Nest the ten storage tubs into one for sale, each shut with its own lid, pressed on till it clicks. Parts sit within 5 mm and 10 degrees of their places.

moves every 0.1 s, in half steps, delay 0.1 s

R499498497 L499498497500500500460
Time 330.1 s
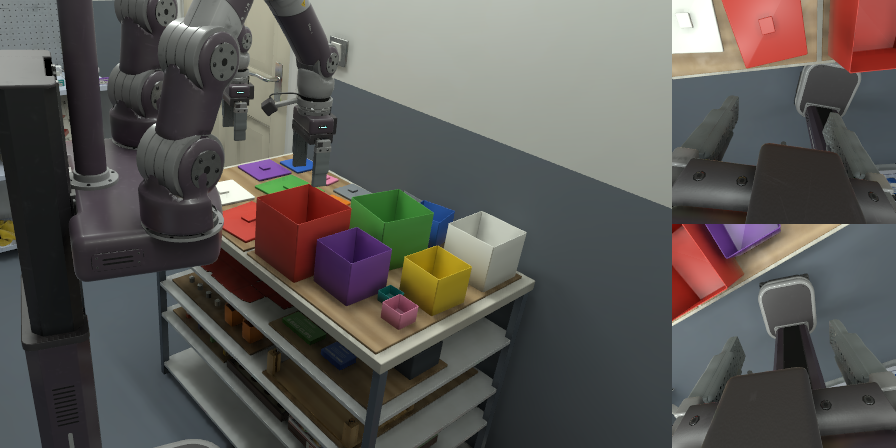C528 R496626535500600499543499410094e467521493 L445636618500600500543500410094e425524581

L494504506500498500460
L488514518501494498460
L475526536502488497481
L466538554502484497500
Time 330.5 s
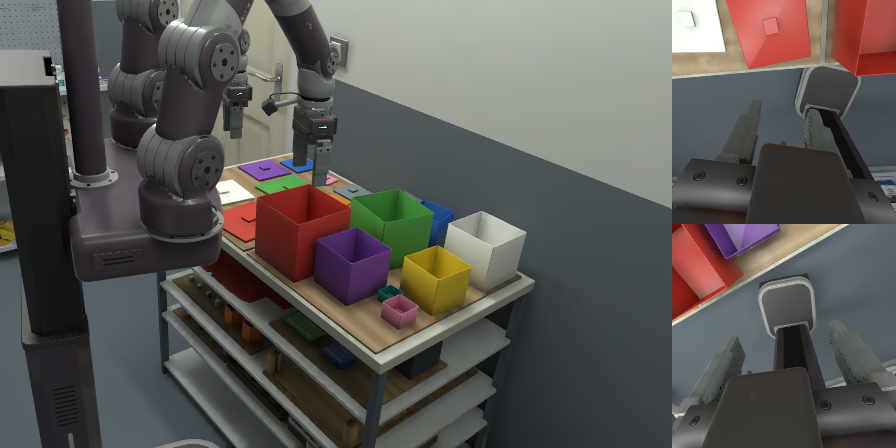C528 R496625535500600499543499410094e467521493 L443639621501600500546500411039e425525583

L460546567503480495500
L455552574503478495500
L451554576505476496500
L453554577508476496500
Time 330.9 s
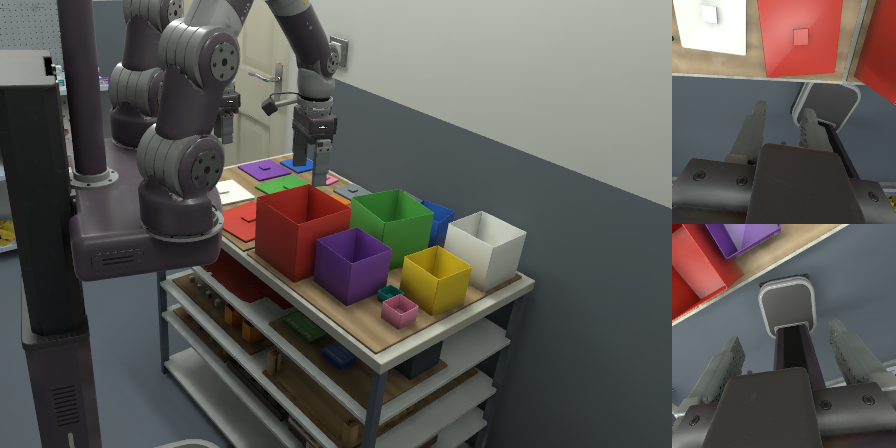C528 R496625535500600499543499410094e467521493 L434650636504600501559498419039e422532596

L453554577508476496500
L453552577507476497500
L452554579505476496500
L452554579507476497500
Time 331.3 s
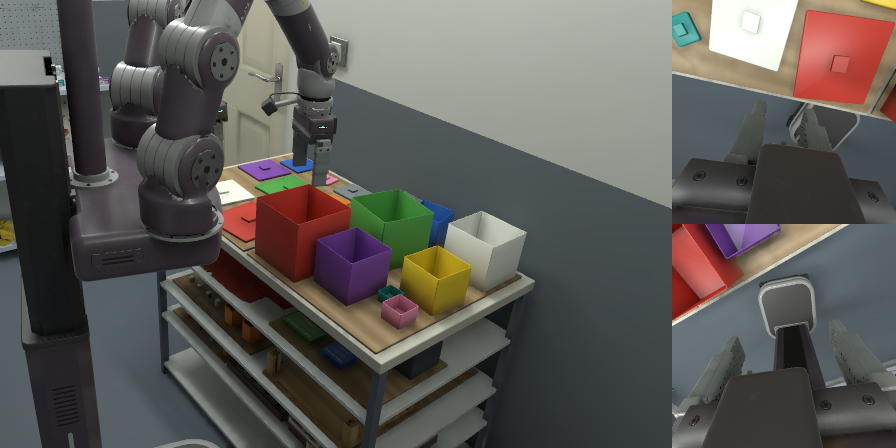C528 R496625535500600499543499410094e467521493 L424662653507600505572499431039e417544610

L450554577508476496500
L452552579508476496500
L452552579507476497500
L452554579508476498500
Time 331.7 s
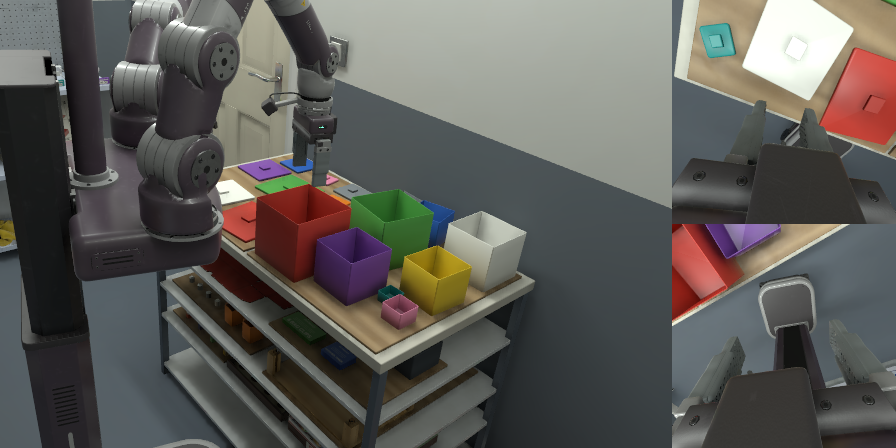C528 R496625535500600499543499410094e467521493 L414674670508599510583499445039e410559621

L452554579508476498500
L453552577508478498500
L457546570508480498500
L461540561508482498500
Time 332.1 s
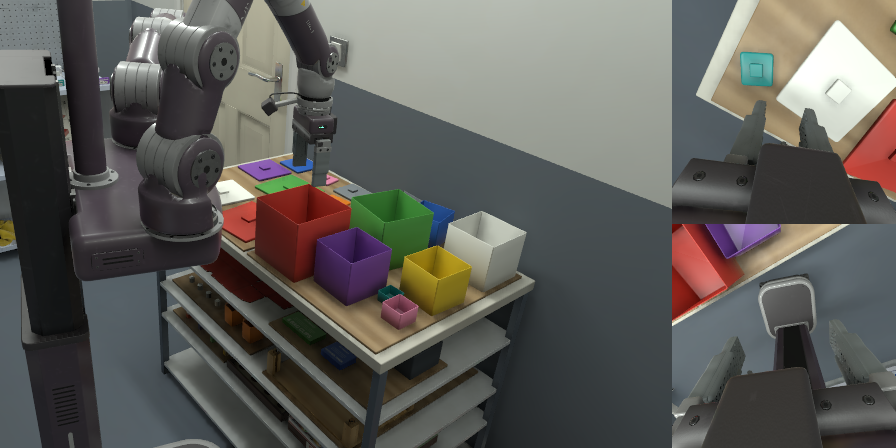C528 R496625535500600499543499410094e467521493 L402687689508598516592499461039e403582629

L471530546506484499500
L480520530506490499500
L489510517504494501500
hold
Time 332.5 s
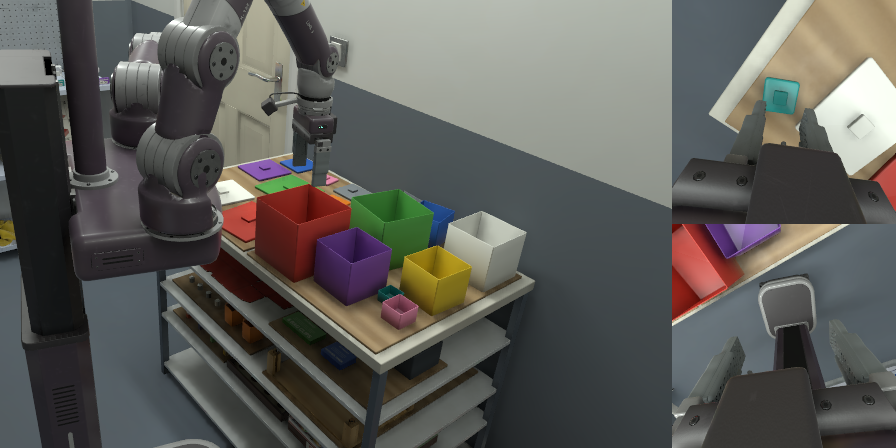C528 R496625535500600499543499410094e467521493 L398693696507598519595500468039e401593631

hold
hold
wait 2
L498496499
L499494497
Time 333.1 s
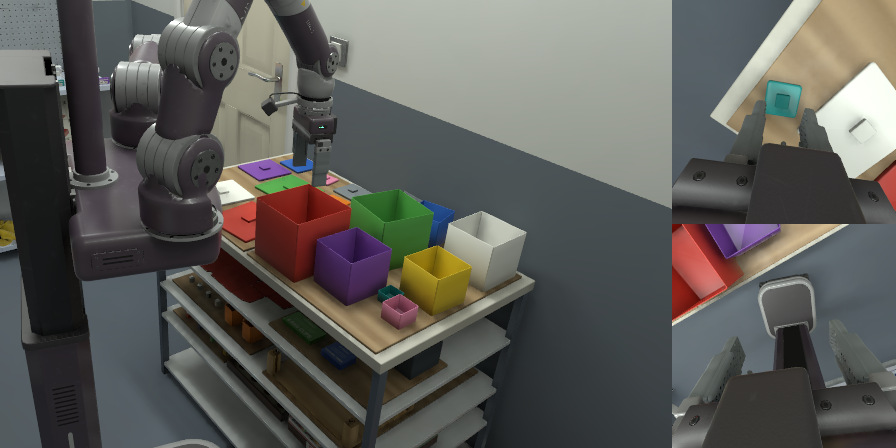C528 R496625535500600499543499410094e467521493 L398693696506598519595500469039e401593631

hold
hold
L499500497
L498510499
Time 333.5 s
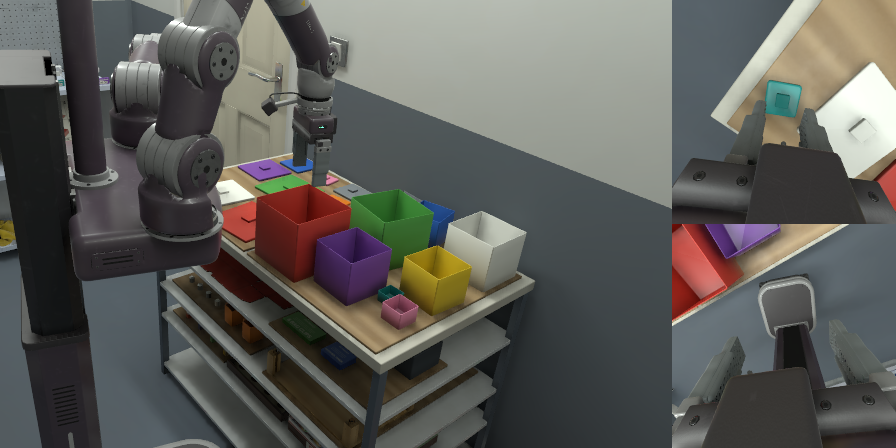C528 R496625535500600499543499410094e467521493 L398693696506598520595500469039e401593631

L498522499
L498534499
L498540499
L499538497
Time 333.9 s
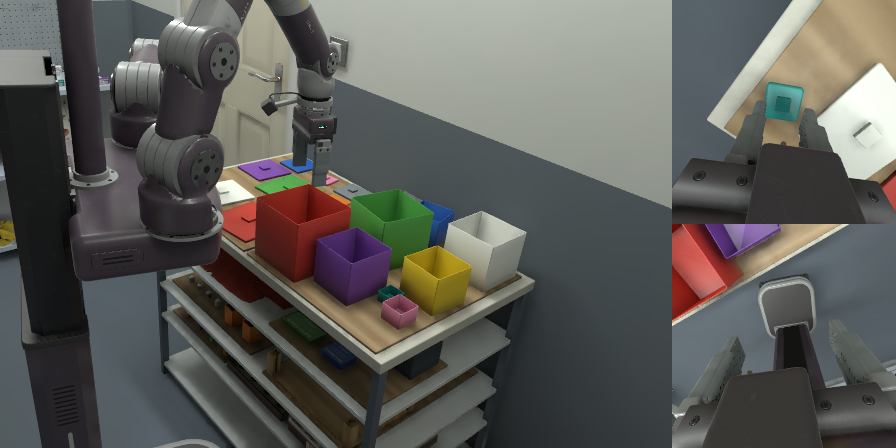C528 R496625535500600499543499410094e467521493 L397697697506598519595500469039e401598631

L499530497
L499522497
L499516497
hold
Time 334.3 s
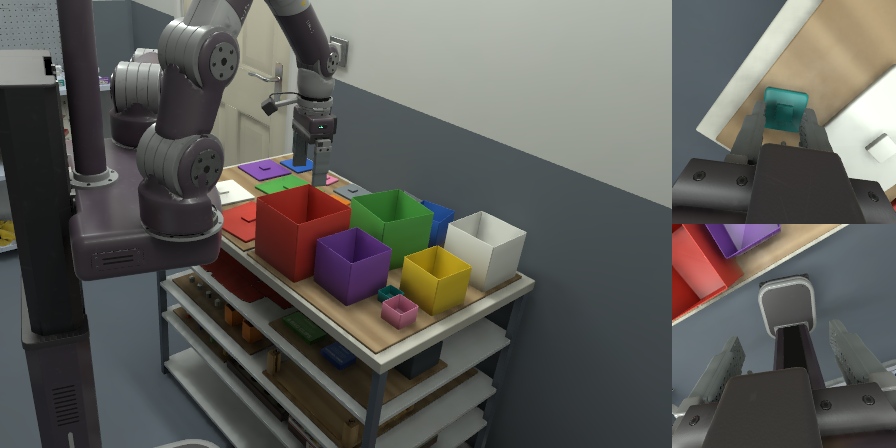C528 R496625535500600499543499410094e467521493 L397705697506598519595500469039e401606630

hold
hold
hold
L499500497
L499504497
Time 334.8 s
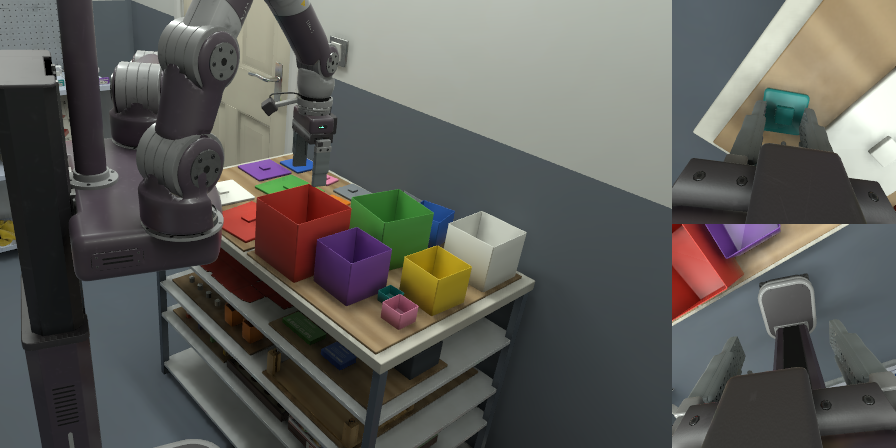C528 R496625535500600499543499410094e467521493 L397706697506598519595500469039e401608630

L499506497
L499506497
L499496497
hold
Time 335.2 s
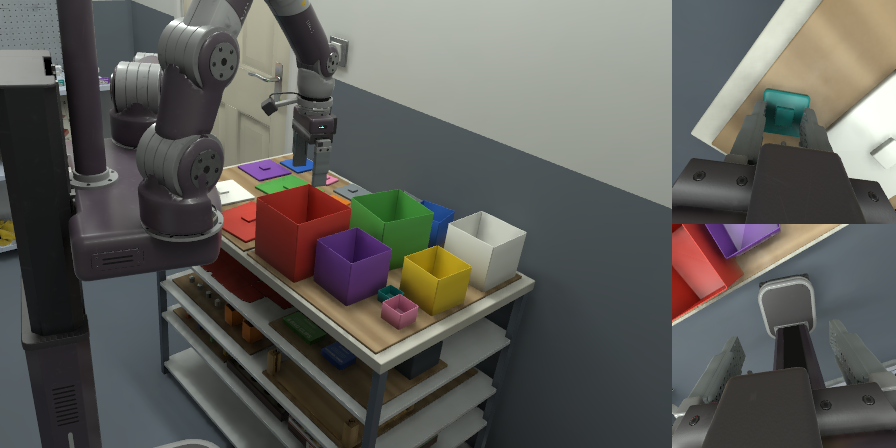C528 R496625535500600499543499410094e467521493 L397707696506598519595500469039e401610629

hold
hold
hold
hold
L499498497500500500461
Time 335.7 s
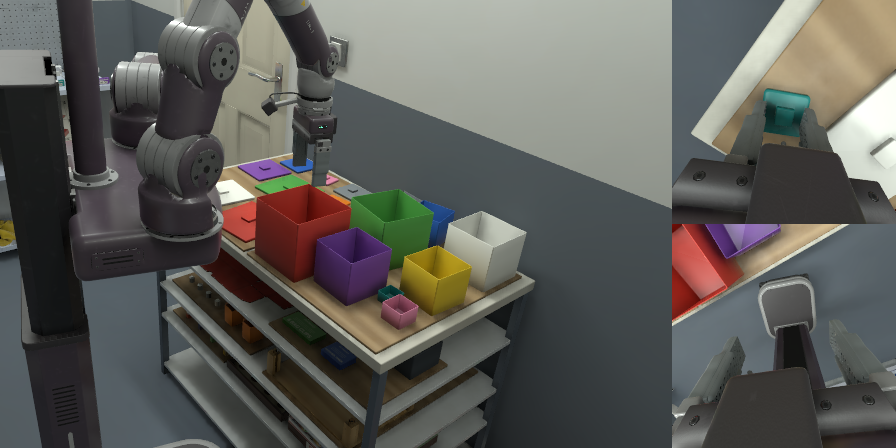C528 R496625535500600499543499410094e467521493 L397707696506598519595500469039e401609630

hold
hold
hold
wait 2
L499478497501498498500
